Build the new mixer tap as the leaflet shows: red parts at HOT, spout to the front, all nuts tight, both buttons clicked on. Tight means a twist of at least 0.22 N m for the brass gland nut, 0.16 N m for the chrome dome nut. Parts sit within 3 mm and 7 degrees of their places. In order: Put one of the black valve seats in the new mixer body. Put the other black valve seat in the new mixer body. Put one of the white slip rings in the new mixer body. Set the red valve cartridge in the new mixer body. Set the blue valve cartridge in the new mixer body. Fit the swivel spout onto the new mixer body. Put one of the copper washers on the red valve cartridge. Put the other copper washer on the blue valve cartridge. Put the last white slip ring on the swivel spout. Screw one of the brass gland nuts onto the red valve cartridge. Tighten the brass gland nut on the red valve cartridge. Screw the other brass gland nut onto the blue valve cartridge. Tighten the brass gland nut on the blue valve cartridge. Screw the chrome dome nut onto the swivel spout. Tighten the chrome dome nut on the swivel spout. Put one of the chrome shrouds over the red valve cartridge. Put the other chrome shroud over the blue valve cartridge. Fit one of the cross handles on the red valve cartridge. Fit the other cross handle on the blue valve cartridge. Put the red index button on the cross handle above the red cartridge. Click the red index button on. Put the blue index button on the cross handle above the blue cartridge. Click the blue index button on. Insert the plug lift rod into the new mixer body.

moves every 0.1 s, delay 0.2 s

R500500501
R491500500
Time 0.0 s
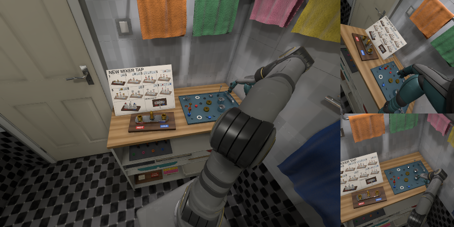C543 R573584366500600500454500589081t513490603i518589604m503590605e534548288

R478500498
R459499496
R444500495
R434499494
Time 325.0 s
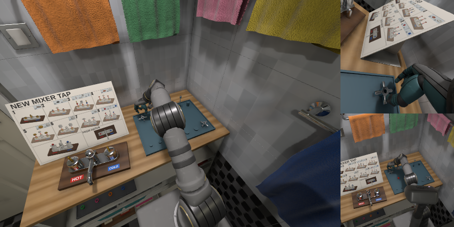C543 R459637397500600500404500529021t513516604i513562605m505537563e501568319

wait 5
R500508500500499500500
R500516500500498500500
R500524500
R500526500500498500500
R500522500
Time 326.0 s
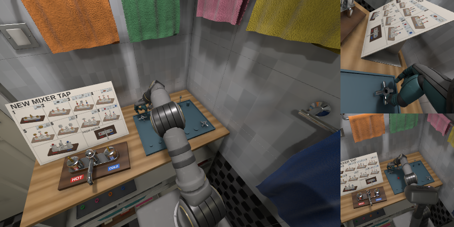C543 R459639397500600500404500528021t513516604i513562605m505537563e501570320

R501517500
R501509501
hold
hold
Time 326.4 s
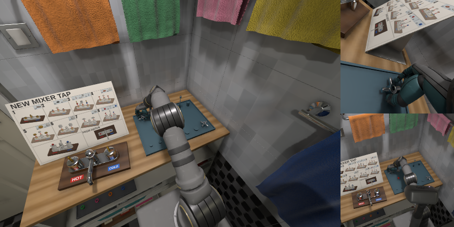C543 R459646397500600500404500527021t513516604i513562605m505537563e501572321

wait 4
R500499499
hold
hold
hold
Rt500503500i500498500
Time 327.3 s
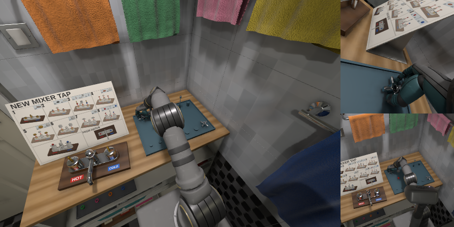C543 R459647396500600500404500527021t513516604i513562605m505537563e501572321

Rt500505500i500496500
hold
Rt500504500i500496500
Rt500504500i500496500
hold
Rt500504500i500496500
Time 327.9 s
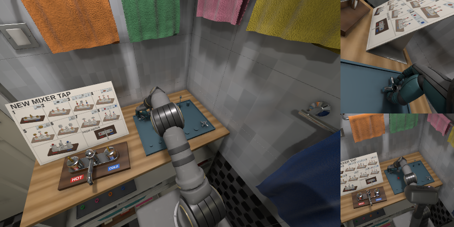C543 R459647396500600500404500527013t513521604i513558605m505537563e501572321

Rt500504500i500496500
Rt500499500i500498500
Rt500503499i500497499m500500499
Rt501507498i501493498m500500498
Rt501511497i501491497m500500497
Rm500500497
Rt501511497i501491497m500500497
Rm500500497
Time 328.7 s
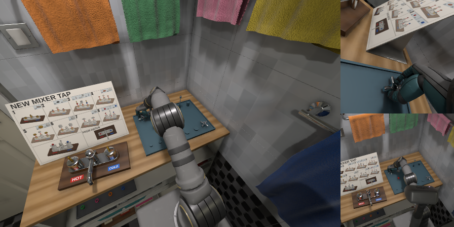C543 R459647396500600500404500527008t513524604i513554605m505537560e501572321

hold
Rm500500497
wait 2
R499485496t500510497m500500498
R497471489500501500500
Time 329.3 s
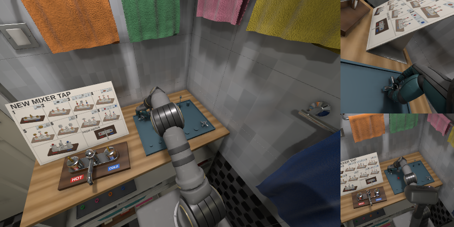C543 R459647396500600500404500527008t513525604i513554605m505537555e501572321

R490462468500502500500
R483463447500503500500m500501499
R475467431500504500500
R470471424500504500500
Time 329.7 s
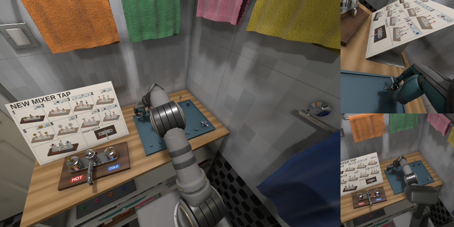C543 R456638389500600500404500528008t512525604i513554605m505537553e501564313

R464473425500504500500
R458474428500504500500
R452473432499504500500
R447473436499504500500
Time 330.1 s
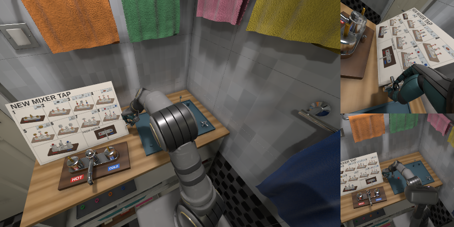C543 R446629365500600501406500533008t512525604i513554605m505538553e506552295

R444473438499503500500
R442473439499503501500
R442473440500504501500
R442473441500504501500e487501481
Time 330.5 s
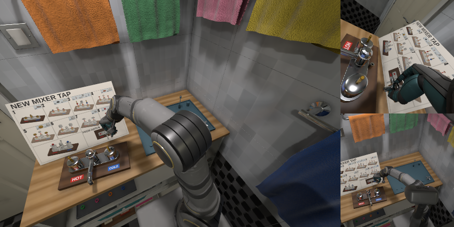C543 R431621347501600500407501536008t512525604i513554605m505538553e508549288

R443475443500504501500
R446478447499504501500
R452486457
R459495469
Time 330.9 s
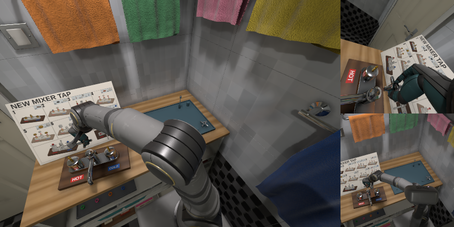C543 R411613326500600500409500540008t512525604i513554605m505538553e503550280

R472504484500501500500
R483509496
R493508502
hold
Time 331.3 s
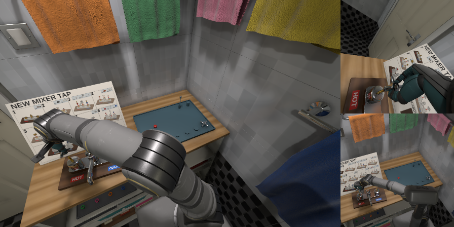C543 R400612318500600500409500542008t512525604i513554605m505538553e497552279

hold
hold
hold
hold
hold
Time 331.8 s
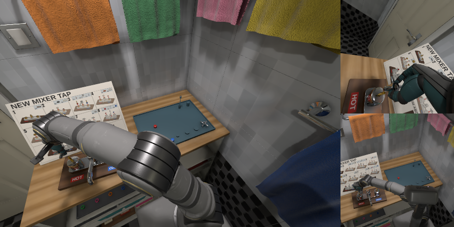C543 R399614318500600500409500542008t512525604i513554605m505538553e495553279

R502499502
hold
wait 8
R501508501500501501500
R501516501500502501500
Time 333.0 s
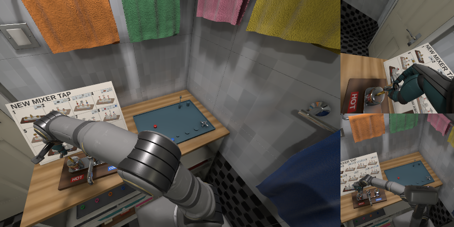C543 R399614318500600500409500542008t512525604i513554605m505538553e495553279

R501521500
R501520500
R501514501t502509498
R501511501
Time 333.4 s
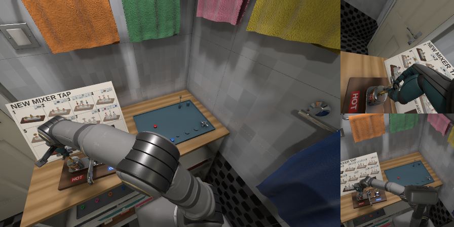C543 R399619318499600500410499544008t512525604i513554605m505538553e494554279

R501511501
R501514501
R501517501
R501518501
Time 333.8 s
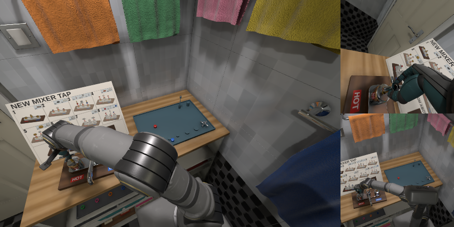C543 R399623318499600500410499544008t513525604i513554605m505538553e493554279

R501515500
R501511500
hold
hold
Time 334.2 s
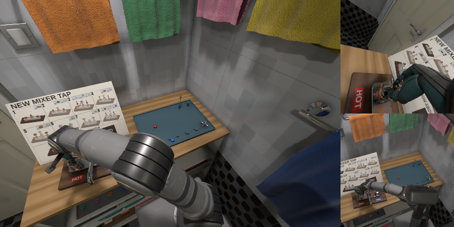C543 R399628318499600500410499544008t513525604i513554605m505538553e492555279

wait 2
Rt500505499i501495499
R501499501t500499500i500499500
R501497501i500501500
R501493501t500498500i500501500
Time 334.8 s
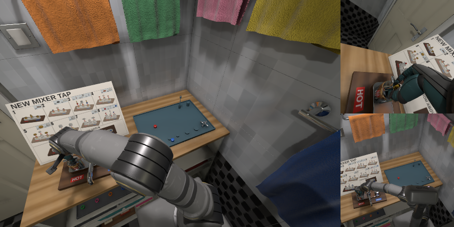C543 R399629318499600500410499544008t513525604i513554605m505538553e491555279

R501480501500501501500t500498500i500502500
R504466502500502501500t500497500i500503500
R518457508500506500500t500494500i500506500m500499503
R536459515499510500500t500494500m500499506
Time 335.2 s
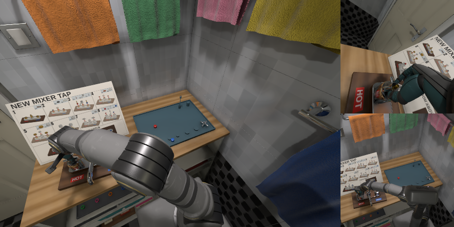C543 R399626319499600500410499544012t513523604i513557605m505538553e493554279

R556473524499514500500i500503500m500499506
R570489529500515500500m500500505
R577501532500516499500m500500504
R580507533500515499500
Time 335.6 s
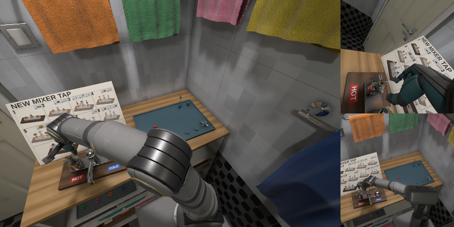C543 R410615323498600500416499554020t513517604i513562605m505536559e506549278

R581509534499515499500
R581510534500515499500
R581510534500515499500e554501503
R581510534500515499500
